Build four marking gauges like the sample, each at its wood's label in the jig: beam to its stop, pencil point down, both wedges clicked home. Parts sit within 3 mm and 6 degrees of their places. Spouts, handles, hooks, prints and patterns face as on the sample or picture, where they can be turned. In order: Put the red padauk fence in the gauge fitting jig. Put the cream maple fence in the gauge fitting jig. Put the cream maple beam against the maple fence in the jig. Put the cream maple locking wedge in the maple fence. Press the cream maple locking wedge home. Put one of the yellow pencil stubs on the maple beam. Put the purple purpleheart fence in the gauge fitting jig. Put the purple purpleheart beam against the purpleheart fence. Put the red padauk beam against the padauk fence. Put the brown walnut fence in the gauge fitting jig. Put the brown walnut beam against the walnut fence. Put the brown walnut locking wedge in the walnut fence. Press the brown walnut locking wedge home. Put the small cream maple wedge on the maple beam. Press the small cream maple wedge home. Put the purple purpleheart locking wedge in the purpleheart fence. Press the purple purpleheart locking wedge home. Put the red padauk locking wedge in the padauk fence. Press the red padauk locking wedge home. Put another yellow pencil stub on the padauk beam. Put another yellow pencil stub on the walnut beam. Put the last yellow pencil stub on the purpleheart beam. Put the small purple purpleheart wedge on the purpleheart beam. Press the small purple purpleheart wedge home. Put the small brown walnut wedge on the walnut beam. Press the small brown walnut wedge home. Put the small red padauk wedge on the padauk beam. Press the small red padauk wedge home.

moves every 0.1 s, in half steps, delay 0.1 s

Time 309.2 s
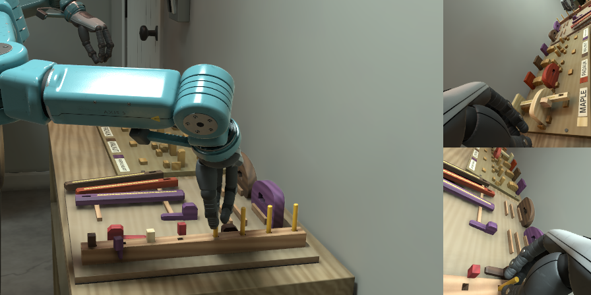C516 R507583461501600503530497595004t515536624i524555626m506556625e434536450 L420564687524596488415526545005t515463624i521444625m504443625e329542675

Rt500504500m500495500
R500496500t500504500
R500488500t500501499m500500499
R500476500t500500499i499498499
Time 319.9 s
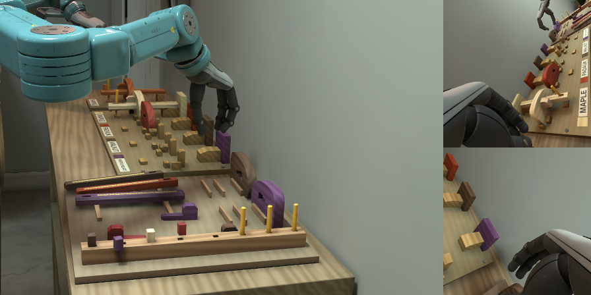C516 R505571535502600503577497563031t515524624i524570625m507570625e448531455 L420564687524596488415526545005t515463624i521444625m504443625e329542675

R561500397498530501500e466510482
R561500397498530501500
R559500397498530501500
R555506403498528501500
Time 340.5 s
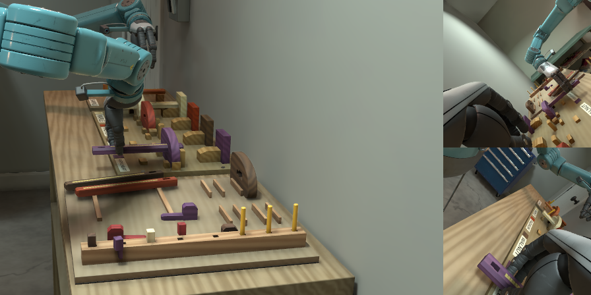C516 R458587558505600508471494595015t515531624i523561625m506561625e446525466 L458559639520585451468553579005t515463624i521444625m504443625e376551688

R550500516502500499500e518500527
R550500516
R547500515
R538500512
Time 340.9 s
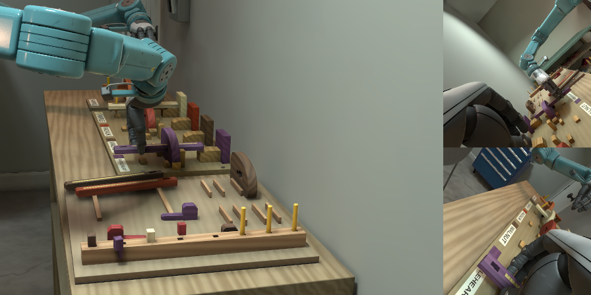C516 R468587561505600508471493595015t515531624i523561625m506561625e449525471 L458559639520585451468553579005t515463624i521444625m504443625e376551688

R530500509
R519500505
R512500504t501510497i499495498m500495497
R507500501t500503499i500498499m500498499
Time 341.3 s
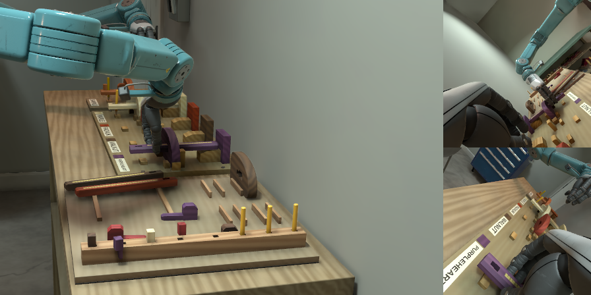C516 R473587563505600508471493595015t516531624i523561625m506561625e451526474 L458559639520585451468553579005t515463624i521444625m504443625e376551688

R503500501t500499500i500501500m500501500
Rt500499500i500501500m500501500
Rt500499500i500502500m500502500
Rt500498500i500503500m500503500
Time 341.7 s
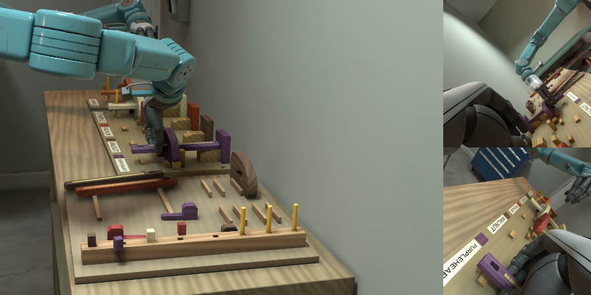C516 R474587563505600508471493595018t516529624i524562625m506562625e451526474 L458559639520585451468553579005t515463624i521444625m504443625e376551688

Rt500496500i500506500m500505500
hold
Rt500498500i500503500
hold
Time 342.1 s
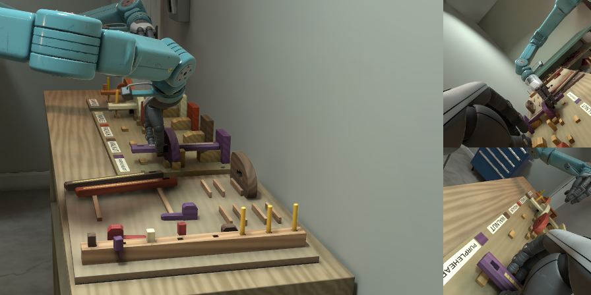C516 R474587563505600508471493595027t516525624i524568625m507567625e451526474 L458559639520585451468553579005t515463624i521444625m504443625e376551688

Rm500501500
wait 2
R499486498500504500500
R500468496500508500500
R500444489500520500500
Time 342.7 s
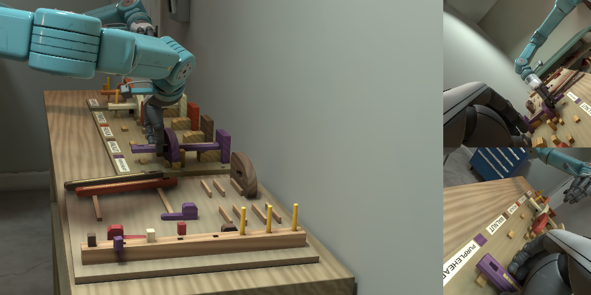C516 R474584562505600508473493596028t515525624i524568625m507568625e450525473 L458559639520585451468553579005t515463624i521444625m504443625e376551688

R499428483499536503500e480452467
R501436476499552503500
R500456470499562503500
R501478467499568503500
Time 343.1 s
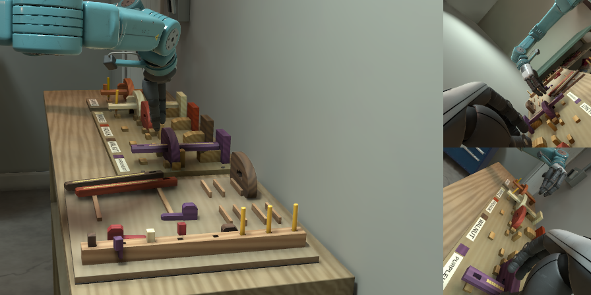C516 R474572558507600505507494600028t515525624i524568625m507568625e445516465 L458559639520585451468553578005t515463624i521444625m504443625e376551688

R501492467501570502500t500499500i500501500m500501500
R500500468501570502500
R501500465499572503500
R503498466501572502500
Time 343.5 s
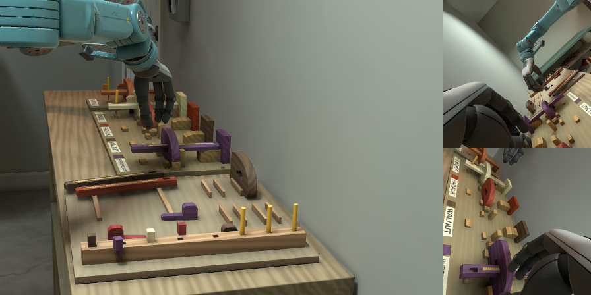C516 R474571550507600501554495584029t515525624i524569625m507569625e440515459 L458559639520585451468553578005t515463624i521444625m504443625e376551688

R504498468503572501500e497498497
R503500466501570502500e503496503
R503500466501570502500e510494513 Le499496503
R501500467501570502500e516494522
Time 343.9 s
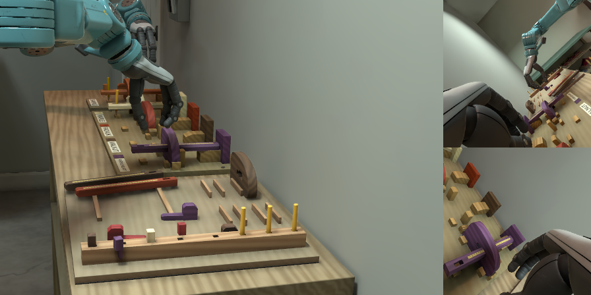C516 R475571543506600499588495548029t515524624i524569625m507569625e440515459 L458559639520585451468553579005t515463624i521444625m504443625e376551688

R501500467503570501500e518494523
R501502467501570502500e523496529
R504502468501570502500e525494533
R501500467501570502500e524488536
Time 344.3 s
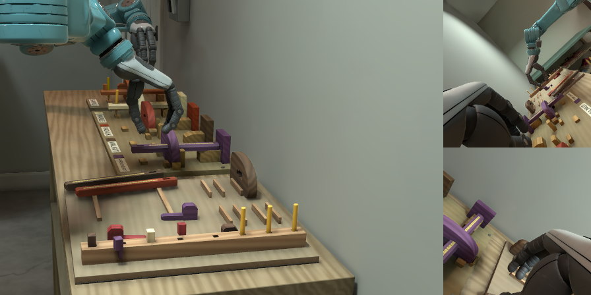C516 R475571536504600498600496499030t515524624i524569625m507569625e444513465 L458559639520585451468553579005t515463624i521444625m504443625e376550688

R501500465500570500500
R501500467502570499500
R501506467503570501500
R501520465503570501500e517500530
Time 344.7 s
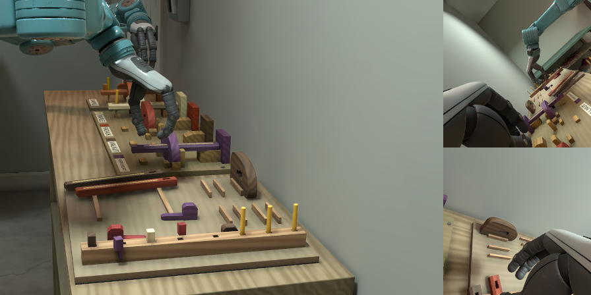C516 R475572529503600498587496451030t515524624i524569625m507569625e448513471 L458559639520585451468553579005t515463624i521444625m504443625e376550688

R501534467500570500500e518486532
R502548469500566500500e516490534
R502556473500558500500e515512526
R502548478502542499500e510520518
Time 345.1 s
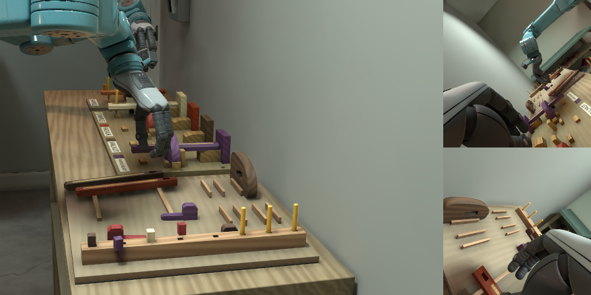C516 R476581523501600497556497417030t515524624i524569625m507569625e451513477 L458559640521585451468553579005t515463624i521444625m504443625e376550688

R501534487501526497500
R500516494499512498500
hold
hold
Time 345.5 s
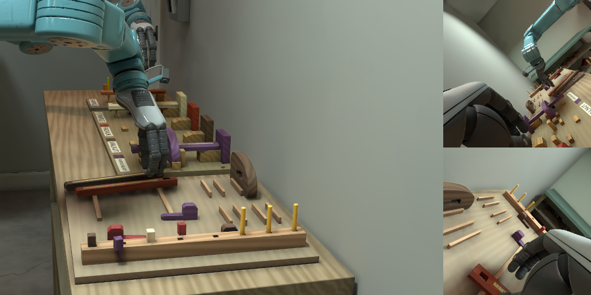C516 R476585521502600497545496411030t515524624i524569625m507569625e452515478 L458559639520585451468553579005t515463624i521444625m504443625e376550688

hold
R500506504503500501500
R499516507
R500528504501500502500
R500534500
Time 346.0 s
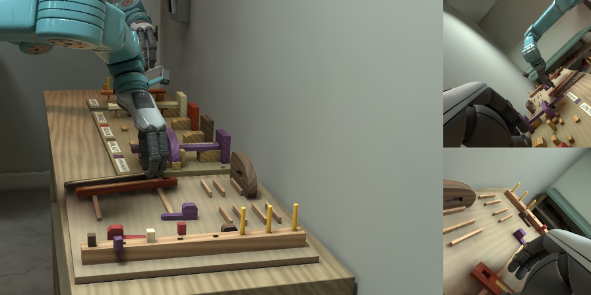C516 R475587521501600498545498411030t515524624i524569625m507569625e453517479 L458559639520585451468553579005t515463624i521444625m504443625e376550688

R500530500
R500520500
R500510500
hold
